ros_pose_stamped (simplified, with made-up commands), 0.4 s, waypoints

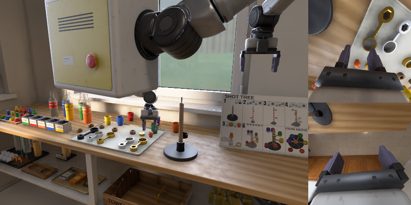R 398 -364 1238, 0 0 -100, 34 -94 0, 94. L 416 147 888, -23 -12 -97, -45 89 0, 47. Base. Camera -432 -508 1294, 78 58 -23, 59 -81 0
right_pose: {position: {x: 0.3975, y: -0.3644, z: 1.2379}, orientation: {x: -0.985, y: -0.173, z: 0.000, w: 0.000}}
right_gripper: {position: 0.0940}
left_pose: {position: {x: 0.4161, y: 0.1470, z: 0.8876}, orientation: {x: 0.229, y: -0.965, z: 0.030, w: 0.126}}
left_gripper: {position: 0.0470}
base: {forward: 0.0000, left: 0.0000, turn_left: 0.000}

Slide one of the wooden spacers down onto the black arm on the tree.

right_pose: {position: {x: 0.3978, y: -0.3644, z: 1.2380}, orientation: {x: -0.985, y: -0.173, z: 0.000, w: -0.001}}
left_pose: {position: {x: 0.4491, y: 0.3036, z: 0.8554}, orientation: {x: 0.266, y: -0.955, z: 0.035, w: 0.128}}
base: {forward: 0.0000, left: -0.0001, turn_left: 0.000}
